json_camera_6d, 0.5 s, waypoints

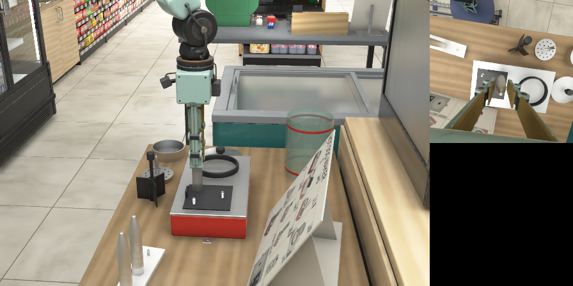R -46 33 1384, 1 91 41, 9 -41 91, 35. Camera 774, -1 -91 -41
{"arm": {"position": [-0.046, 0.033, 1.384], "rotation": [-0.996, -0.032, 0.084, 0.090, -0.413, 0.906], "gripper": 0.035}}

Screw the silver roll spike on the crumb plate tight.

{"arm": {"position": [-0.046, 0.033, 1.383], "rotation": [-0.744, 0.279, -0.607, -0.668, -0.305, 0.679], "gripper": 0.035}}
